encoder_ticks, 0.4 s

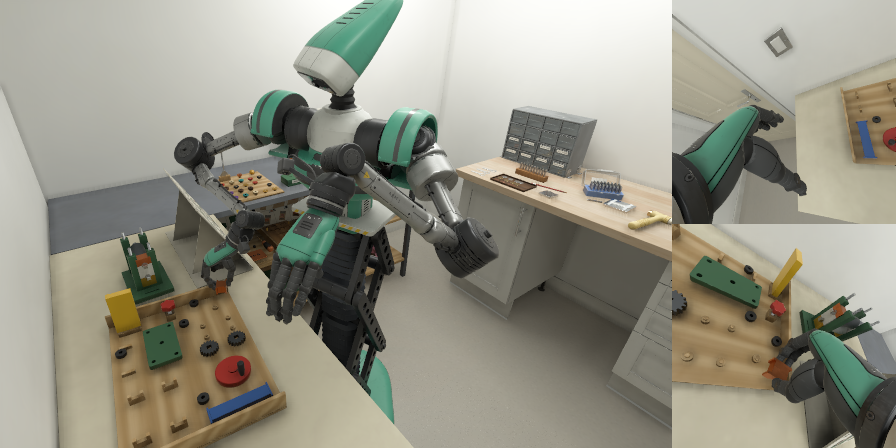R joints 51 60 -96 132 18 -98 128, 302 -222 931, -1 0 -100, 69 -73 -1, 23, tips 15 28 124, 25 65 125, 6 65 125, -10 42 57, -22 41 52. L joints 52 45 -27 114 48 -101 36, 495 226 1234, 0 0 -100, -100 0 0, 96, tips 15 12 123, 21 -106 124, 4 -106 125, -13 -107 122, -28 -104 102. Torso joints 416. Base. Camera 881 543 1631, -74 -47 -48, -54 84 2
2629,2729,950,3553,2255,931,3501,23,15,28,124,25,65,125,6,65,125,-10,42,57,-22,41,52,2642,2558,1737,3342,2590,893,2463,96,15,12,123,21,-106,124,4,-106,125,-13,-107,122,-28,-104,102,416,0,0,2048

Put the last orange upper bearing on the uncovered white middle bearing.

2670,2745,1002,3608,2349,848,3527,8,19,61,110,22,46,118,5,48,118,-11,43,56,-21,41,52,2641,2558,1737,3343,2590,894,2463,96,15,12,123,21,-106,124,4,-106,125,-13,-107,122,-28,-104,102,416,0,0,2048
